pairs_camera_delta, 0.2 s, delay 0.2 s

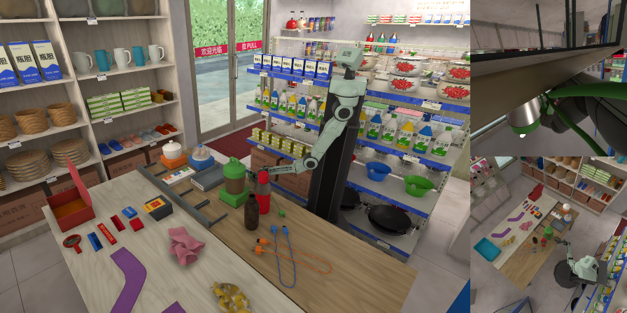R 108 128 1691, -63 -37 -69, 32 68 -66, 10, tips 19 36 148, 21 77 150, 8 54 75, -14 52 68. Base. Camera 1043, -1 -87 -49

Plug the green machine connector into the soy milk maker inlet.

position x=-4 y=+13 z=+3 rotation rx=+0.6 ry=-0.7 rz=-9.5 grip=-10 thumb thumb_x=+4 thumb_y=+24 thumb_z=-8 index index_x=+4 index_y=-25 index_z=-9 middle middle_x=+0 middle_y=+0 middle_z=+0 ring ring_x=+0 ring_y=+0 ring_z=+0
